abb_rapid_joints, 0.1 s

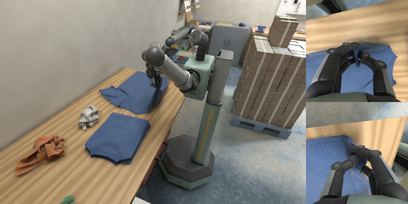R joints 143 47 -129 134 -73 41 -11, 335 -242 930, -25 -1 -97, -97 3 25, 0, tips 0 5 138, 23 -9 140, 0 19 149, -23 -9 139. L joints 150 44 -119 133 -75 60 68, 298 199 1016, -33 -2 -94, 23 97 -11, 2, tips 0 7 143, 23 -6 145, 0 -12 147, -23 -6 145. Torso joints 595. Base. Camera -97 1263 1635, 31 -77 -55, -92 -39 3
T_ROB_R: MoveAbsJ [143.1,46.7,-129.2,133.8,-72.6,40.7,-10.6], vmax, fine, tool0;
T_ROB_R: g_MoveTo 0.0;
T_ROB_R: Set_thumb [0.0,4.7,138.4];
T_ROB_R: Set_index [23.0,-8.8,139.6];
T_ROB_R: Set_middle [0.0,18.7,149.5];
T_ROB_R: Set_ring [-23.0,-9.4,139.1];
T_ROB_L: MoveAbsJ [149.6,44.1,-118.6,132.7,-75.2,59.7,68.1], vmax, fine, tool0;
T_ROB_L: g_MoveTo 2.0;
T_ROB_L: Set_thumb [0.0,7.3,142.7];
T_ROB_L: Set_index [23.0,-6.4,145.1];
T_ROB_L: Set_middle [0.0,-12.5,146.6];
T_ROB_L: Set_ring [-23.0,-6.2,144.9];
Set_torso [595.5];
Set_base [0.0,0.0,0.0];

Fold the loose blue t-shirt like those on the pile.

T_ROB_R: MoveAbsJ [143.7,47.2,-128.9,133.4,-72.7,38.7,-11.0], vmax, fine, tool0;
T_ROB_R: Set_thumb [0.0,19.4,128.1];
T_ROB_R: Set_index [23.0,-9.0,139.6];
T_ROB_R: Set_middle [0.0,-10.4,137.6];
T_ROB_R: Set_ring [-23.0,-10.3,139.2];
T_ROB_L: MoveAbsJ [150.6,43.9,-118.3,131.2,-75.9,55.1,66.8], vmax, fine, tool0;
T_ROB_L: g_MoveTo 0.5;
T_ROB_L: Set_thumb [0.0,1.9,140.5];
T_ROB_L: Set_index [23.0,-6.1,144.9];
T_ROB_L: Set_middle [0.0,-5.0,144.4];
T_ROB_L: Set_ring [-23.0,-5.6,144.6];
Set_base [0.1,0.0,0.0];
